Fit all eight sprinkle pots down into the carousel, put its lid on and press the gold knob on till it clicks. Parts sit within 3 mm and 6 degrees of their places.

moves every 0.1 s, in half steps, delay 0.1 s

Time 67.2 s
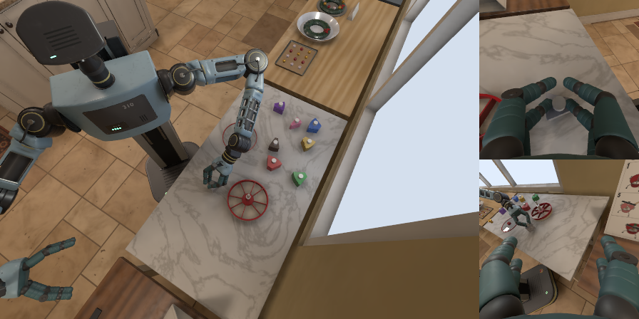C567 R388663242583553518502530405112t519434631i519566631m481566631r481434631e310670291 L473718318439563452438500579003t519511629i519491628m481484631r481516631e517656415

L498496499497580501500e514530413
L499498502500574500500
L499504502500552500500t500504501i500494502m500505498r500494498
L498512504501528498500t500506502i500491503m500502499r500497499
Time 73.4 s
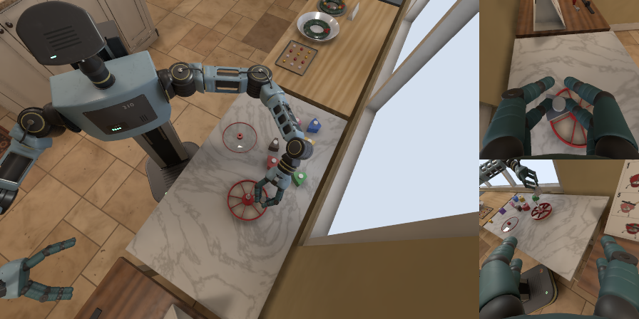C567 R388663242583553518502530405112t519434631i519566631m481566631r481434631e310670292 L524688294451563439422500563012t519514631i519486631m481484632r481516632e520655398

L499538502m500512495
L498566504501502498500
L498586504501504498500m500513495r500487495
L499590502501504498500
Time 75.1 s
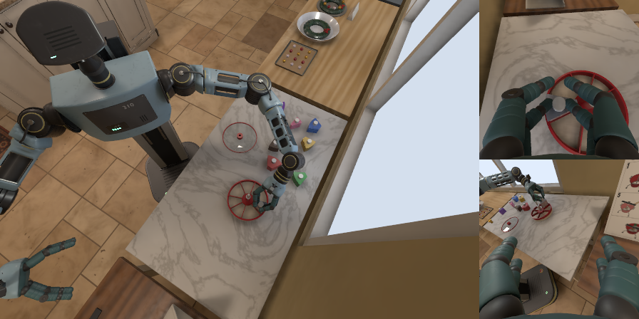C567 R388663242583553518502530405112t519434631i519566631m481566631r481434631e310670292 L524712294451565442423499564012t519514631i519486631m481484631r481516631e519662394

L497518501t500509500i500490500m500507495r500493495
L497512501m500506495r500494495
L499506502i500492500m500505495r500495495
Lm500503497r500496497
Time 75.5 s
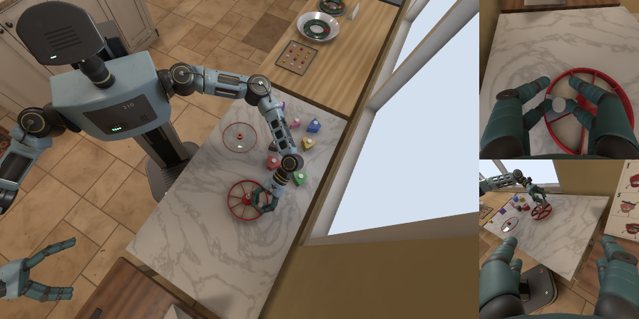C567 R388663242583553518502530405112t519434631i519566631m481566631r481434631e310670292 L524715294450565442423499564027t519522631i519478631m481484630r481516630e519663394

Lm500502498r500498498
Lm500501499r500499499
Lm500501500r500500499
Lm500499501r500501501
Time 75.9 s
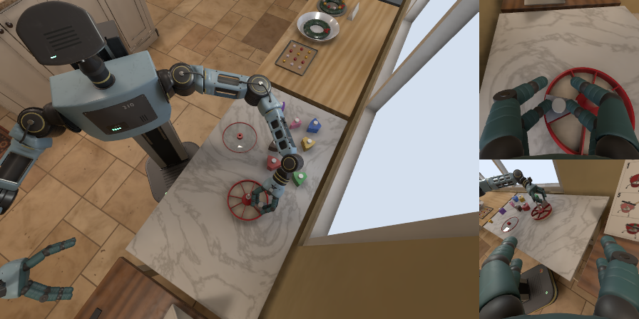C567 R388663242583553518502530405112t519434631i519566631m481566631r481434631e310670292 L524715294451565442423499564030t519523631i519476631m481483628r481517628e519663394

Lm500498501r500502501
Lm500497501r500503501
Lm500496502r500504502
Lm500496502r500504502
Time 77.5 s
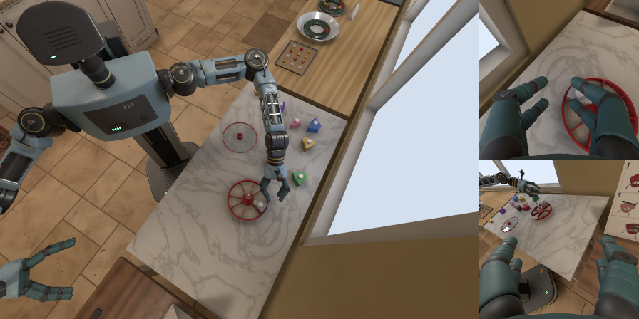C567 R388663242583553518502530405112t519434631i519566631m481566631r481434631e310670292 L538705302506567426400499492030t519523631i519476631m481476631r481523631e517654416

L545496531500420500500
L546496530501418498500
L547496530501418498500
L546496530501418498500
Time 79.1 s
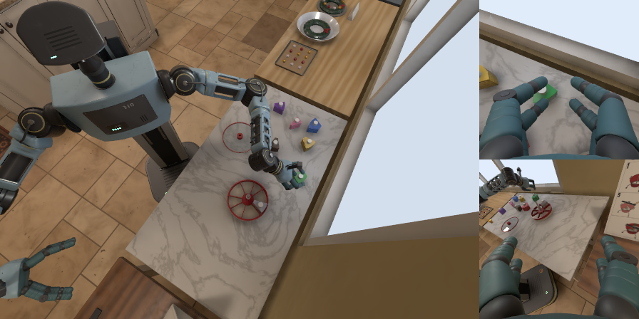C567 R388663242583553518502530405112t519434631i519566631m481566631r481434631e310670291 L564705321573568500501499400030t519523631i519476631m481476631r481523631e515678396

L547512537500418500500e451570388
L542522532501424498500e445556386
L533536528503430499500e439546385
L518538518503450499500e447530409
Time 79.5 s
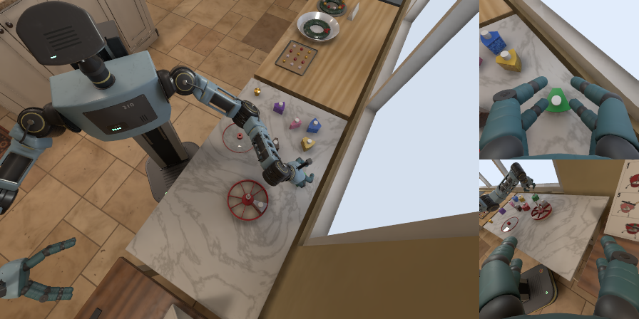C567 R388663242583553518502530405112t519434631i519566631m481566631r481434631e310670292 L572709328565569533546500411030t519523631i519476631m481476631r481523631e507689378

L507526508503472499500e466516443
hold
hold
hold
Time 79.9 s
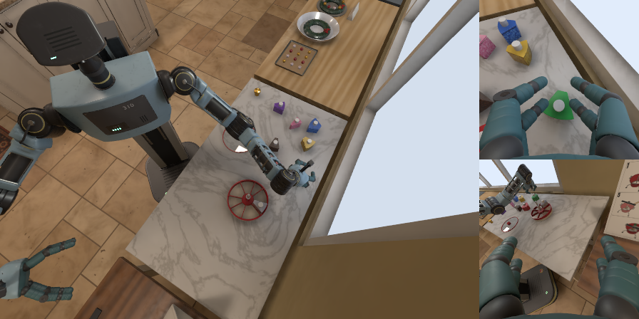C567 R388663242583553518502530405112t519434631i519566631m481566631r481434631e310670292 L573712329560568542557501418030t519523631i519476631m481476631r481523631e503691371

hold
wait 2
L498496499
hold
hold
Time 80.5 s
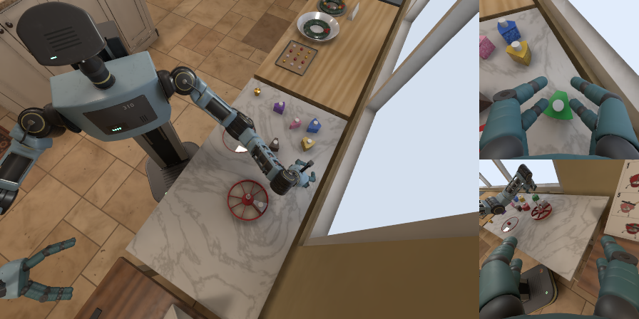C567 R388663242583553518502530405112t519434631i519566631m481566631r481434631e310670292 L573712329560568541556500417030t519523631i519476631m481476631r481523631e503691371

hold
L498502504
L498512504
L499526506t500495500i500505500m500505500r500495500e486514497
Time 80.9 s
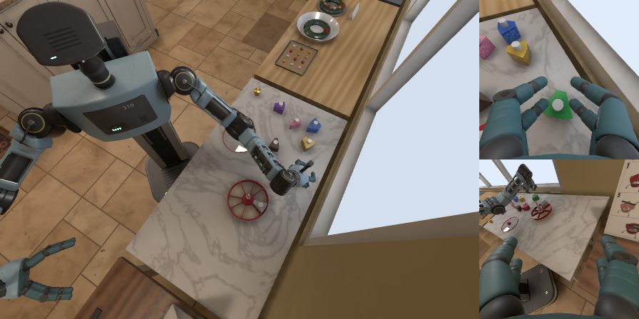C567 R388663242583553518502530405112t519434631i519566631m481566631r481434631e310670292 L573712329560568541556500417030t519523631i519476631m481476631r481523631e503691371

L499536506498500499500e480520495
L497538505t500495500i500505500m500505500e479520492
L498530504t500495500i500505500m500505500r500495500e484514492
L499522502t500496500i500505500m500505500r500495500e488508492
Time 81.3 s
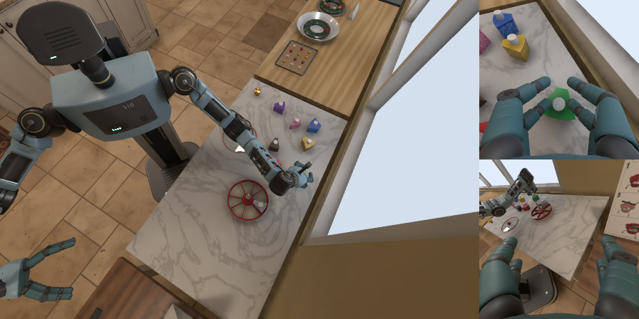C567 R388663242583553518502530405112t519434631i519566631m481566631r481434631e310670292 L573718329560568541556500417020t519518631i519481631m481481631r481519631e500694371

Lt500499499i500502499m500502499r500498499
Lt500497498i500506497m500506497r500494497
Lt500493497i500511495m500512495r500488495
Lt500491497i500514494m500516494r500485494
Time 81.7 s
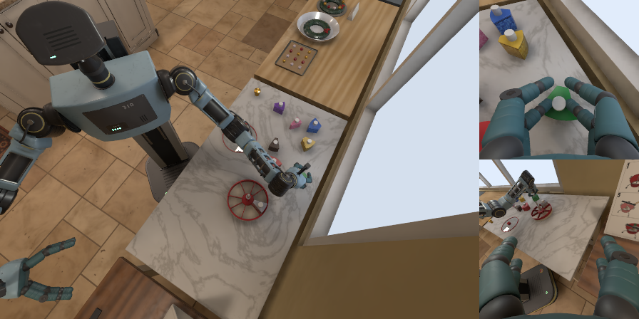C567 R388663242583553518502530405112t519434631i519566631m481566631r481434631e310670292 L573720329561568541556500417007t519512629i519489629m481483630r481516630e499695370

Li500510496
Li500505498
Lt500501500i500499500m500511496r500490496
L498500504t500506502i500492503m500503499r500497499
hold
Lt500501500i500499501m500509497r500491497
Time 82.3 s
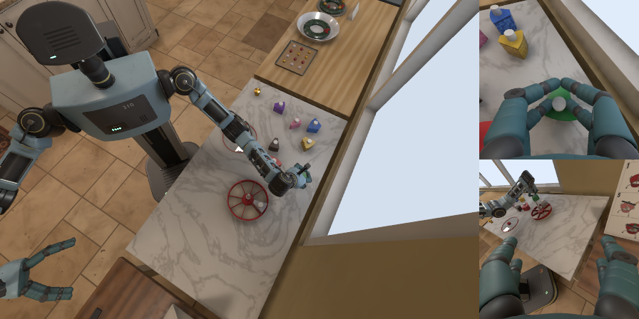C567 R388663242583553518502530405112t519434631i519566631m481566631r481434631e310670292 L573720329561568541556500417003t519511629i519491628m481484630r481517630e499695371

Lt500494498i500508497m500515495r500485495
Lt500493497i500510496m500515494r500485494
Li500507497
Lt500498499
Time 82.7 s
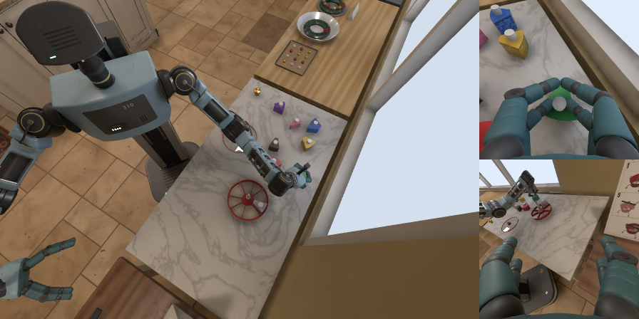C567 R388663242583553518502530405112t519434631i519566631m481566631r481434631e310670292 L573720329561568541556500417000t519508628i519495627m481485630r481516630e499695371

L499488502500506500500t500505502i500494503m500504499r500495499
L499470502500518500500t500506502i500492503m500502499r500497499e496514513
L496452500500538500500e487528527
L490444497500558500500t500499500i500501499m500509497r500491497e474544538
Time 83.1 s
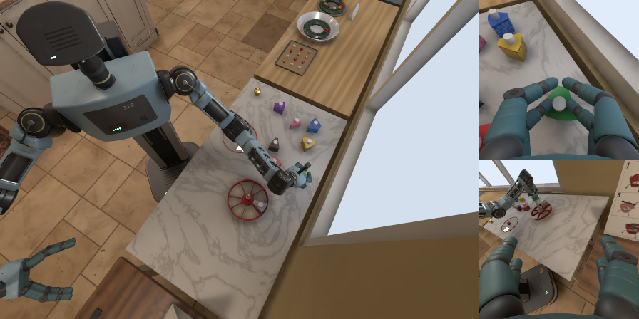C567 R388663242583553518502530405112t519434631i519566631m481566631r481434631e310670292 L573716329564568535548500412008t519513629i519489629m481483630r481517631e498697373

L484444496500572500500t500493497i500510495m500515494r500485494e471546548
L479450494501578498500m500515494r500485494e480540562
L474458489501578498500t500496498i500507497e490528569
L469464487501580498500t500501501i500499501m500510497r500489497e498518571
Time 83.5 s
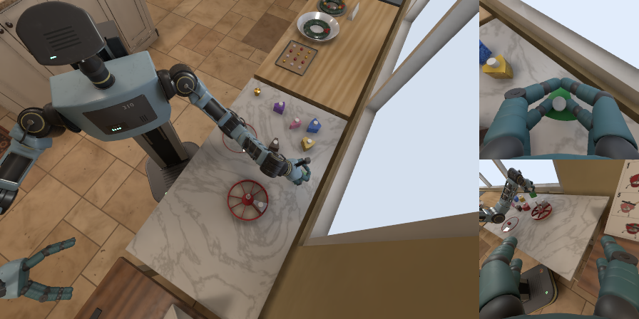C567 R388663242583553518502530405112t519434631i519566631m481566631r481434631e310670292 L570708327573568504506500400000t519508627i519495626m481484630r481516630e494704383

L466470483500580500500t500506502i500492503m500503499r500497499e501512570
L464474482500580500500t500505502i500492503e503506566
L462478481500580500500t500500501i500499500m500509497r500491497
L460482482499580502500t500494498i500508497m500515494r500485494
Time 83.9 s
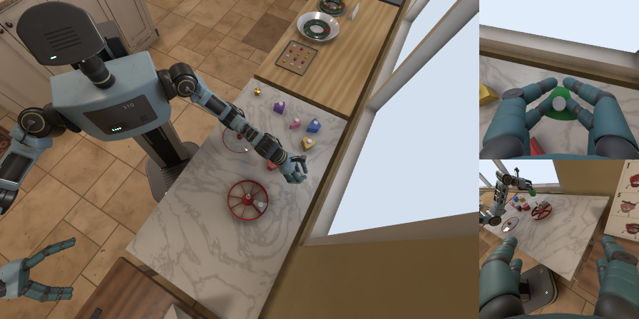C567 R388663242583553518502530405112t519434631i519566631m481566631r481434631e310670291 L564704323569568475466500406007t519513629i519489629m481484631r481517631e494706392

L458486481499580502500i500510496r500485494
L460488482499580502500t500496498i500507497r500485494
L461488480499582502500
L461490480499582502500t500504501i500494502m500505498r500494498
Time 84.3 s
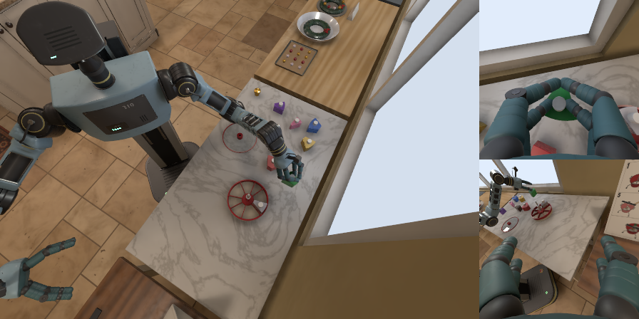C567 R388663242583553518502530405112t519434631i519566631m481566631r481434631e310670291 L556701318547568444423500437000t519508628i519495626m481484630r481516630e494705402

L460492482499582502500t500505502i500492503m500503499r500497499
L460492482499580502500t500505502m500503499
L460492482499580502500t500499500i500501500m500509497r500491497
L458492481499582502500t500494497i500509496m500515494r500485494
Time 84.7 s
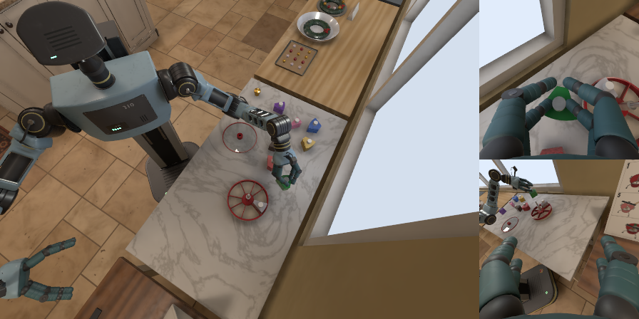C567 R388663242583553518502530405112t519434631i519566631m481566631r481434631e310670291 L550700315520568430404501473008t519513630i519489629m481483630r481517631e497703404

L458492481501582503500t500493497i500510496r500485494e541458480
L457492483501582503500e547450477
L457492483501580503500t500498500i500503499
L457492483499580502500t500504502i500495502m500505498r500494498
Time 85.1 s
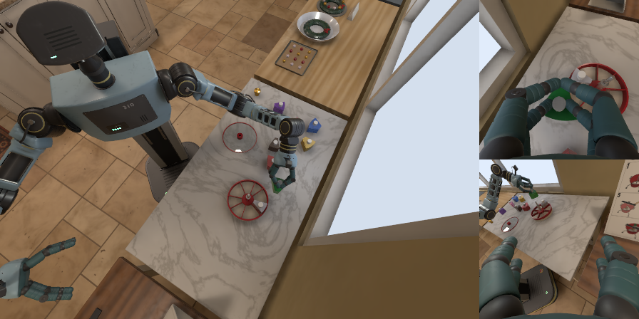C567 R388663242583553518502530405112t519434631i519566631m481566631r481434631e310670291 L541698311481569430404500527000t519508628i519495627m481484630r481516630e505695401

L455494482499580502500t500506502i500492503m500503499r500497499
L453496481499582502500
L450498479500582500500t500499499i500501499m500509497r500491497e527442424
L450502479500580500500t500493497i500509496m500515494r500485494e527434424
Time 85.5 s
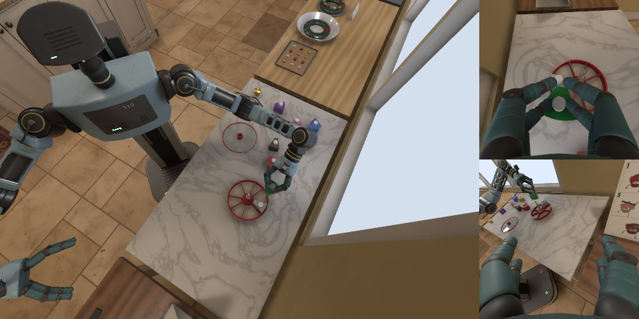C567 R388663242583553518502530405112t519434631i519566631m481566631r481434631e310670292 L532698307450568447427500569007t519513629i519489629m481483630r481517630e510687389

L455514482500572500500i500510496e521436432
L468530488500560500500t500496499e509452437
L480534495500542500500t500501501i500500501m500511497r500489497e500470451
L491524500t500505502i500492503m500503499r500497499
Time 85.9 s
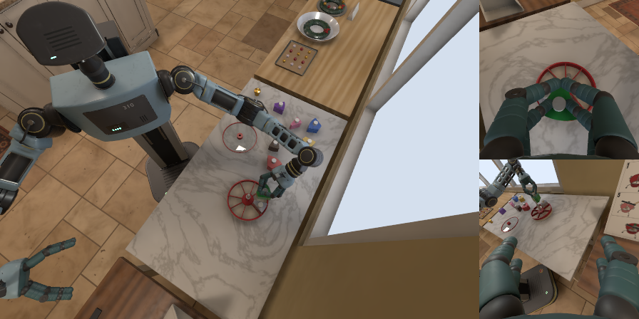C567 R388663242583553518502530405112t519434631i519566631m481566631r481434631e310670292 L526702305433568469458500591000t519509628i519495627m481484630r481516630e513678379

Lt500505502
L498500504501502498500t500501500i500499500m500509497r500491497
Lt500494498i500508496m500515494r500485494
Li500509496m500515494r500485494
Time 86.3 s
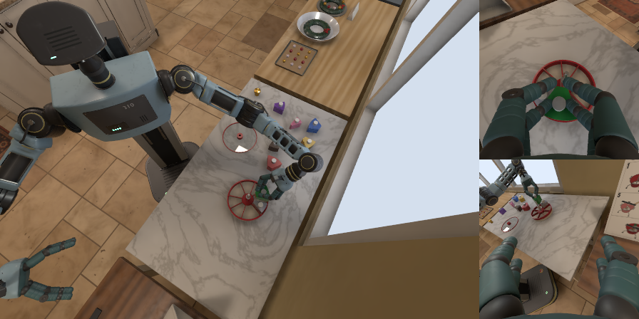C567 R388663242583553518502530405112t519434631i519566631m481566631r481434631e310670292 L525703305432568472462499592002t519510629i519492628m481484630r481516631e513677378

hold
L497506501500502500500
L496520503498508499500t500504501i500495502m500505498r500494498
L496532503498510499500t500506502i500492503m500503499r500497499
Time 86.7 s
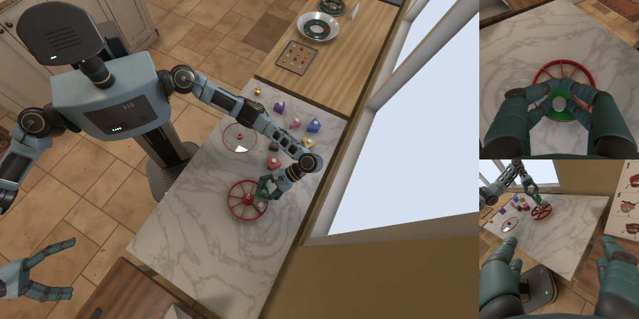C567 R388663242583553518502530405112t519434631i519566631m481566631r481434631e310670292 L525705305432568473463499593000t519509628i519494627m481484630r481516630e513677377

L496540503
L497538501t500499500i500501500m500509497r500491497
L497534501t500493497i500509496m500515494r500485494
L498528504500500500500i500510496m500515494
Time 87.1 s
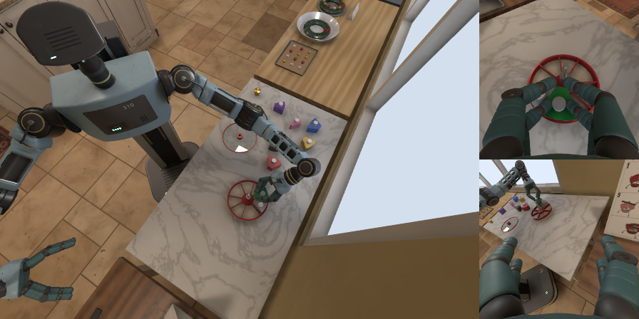C567 R388663242583553518502530405112t519434631i519566631m481566631r481434631e310670292 L525711305431568475466500594005t519512629i519490629m481484630r481516630e512678376

L498524504
L498520504t500499500i500502499m500513495r500487495
L499512502t500506502i500494502m500505498r500495498
L499506502t500513503i500485504m500496500r500504500
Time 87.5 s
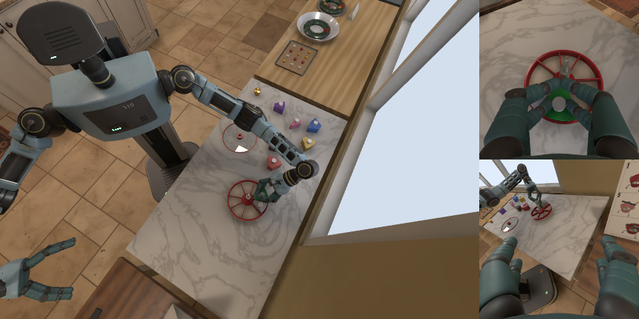C567 R388663242583553518502530405112t519434631i519566631m481566631r481434631e310670292 L525715305431568475466500594000t519508628i519495627m481484630r481516630e511680376

Lt500514503i500482504m500493501r500507501
Lm500492501r500508501
Lm500495501r500505501
Lm500497500r500503500
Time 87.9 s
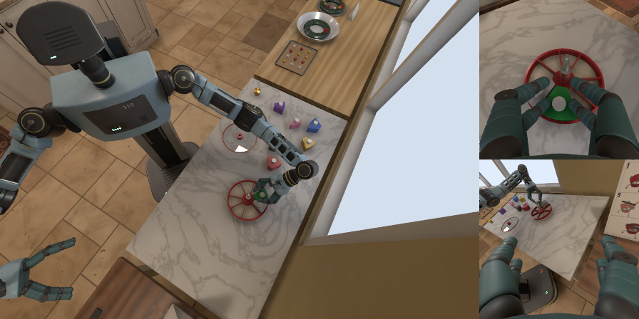C567 R388663242583553518502530405112t519434631i519566631m481566631r481434631e310670292 L525715305431568475466500594029t519523631i519477631m481477631r481523631e511680375

Lm500498500
L498486504500498500500
L498460508500492500500
L507442530500478500500
L519438565500458500500m500501500r500499500
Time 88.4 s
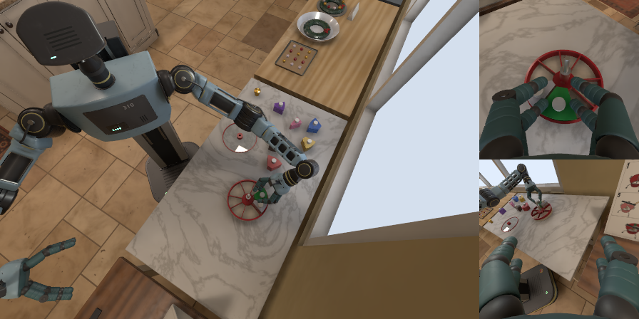C567 R388663242583553518502530405112t519434631i519566631m481566631r481434631e310670292 L525712305432568474464500593030t519523631i519476631m481476631r481524631e512680379

L526450596499444502500e522492670
L525464606499440502500e513474685
L521476602499444502500e491478665
L519484597499442502500e462518635
